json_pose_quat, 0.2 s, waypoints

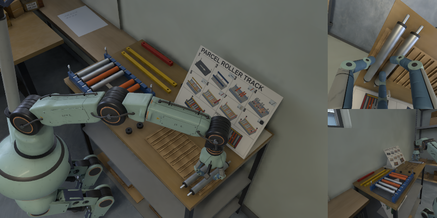R 504 -443 52, 0 0 -100, -26 97 0, 40, tips 0 -28 147, 24 14 147, -25 15 147. Base. Camera 83 -930 1108, 28 60 -75, 90 -43 0
{"arm": {"position": [0.504, -0.443, 0.052], "rotation": [0.001, 0.130, -0.991, 0.001], "gripper": 0.040, "thumb": [0.000, -0.028, 0.147], "index": [0.024, 0.014, 0.147], "middle": [-0.025, 0.015, 0.147]}, "base": [0.000, 0.000, 0.000]}

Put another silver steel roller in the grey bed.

{"arm": {"rotation": [0.000, 0.130, -0.991, 0.003], "middle": [-0.024, 0.014, 0.147]}}
